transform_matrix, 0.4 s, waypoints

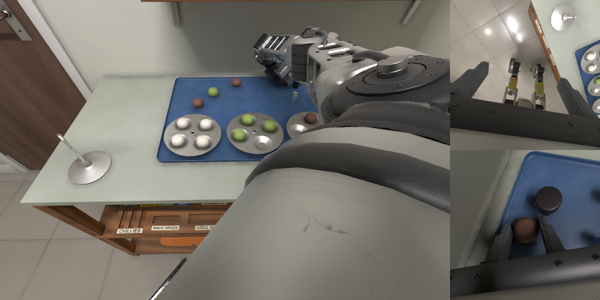R 350 -774 30, -23 -60 -76, -94 35 0, 43. L 461 108 434, 0 0 -100, 0 -100 0, 110. Base. Head -51 52. Camera 87 -58 480, 39 -48 -79, -78 -63 0
right matrix: -0.267 -0.936 -0.231 0.350 -0.715 0.353 -0.604 -0.774 0.646 0.003 -0.763 0.030; gripper: 0.043
left matrix: 1.000 0.000 0.001 0.461 0.000 -1.000 0.000 0.108 0.001 0.000 -1.000 0.434; gripper: 0.110
base: 0.000 0.000 0.000
head: -0.890 0.908

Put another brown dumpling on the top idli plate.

right matrix: -0.267 -0.936 -0.230 0.350 -0.715 0.353 -0.604 -0.774 0.646 0.003 -0.763 0.028
head: -0.893 0.906
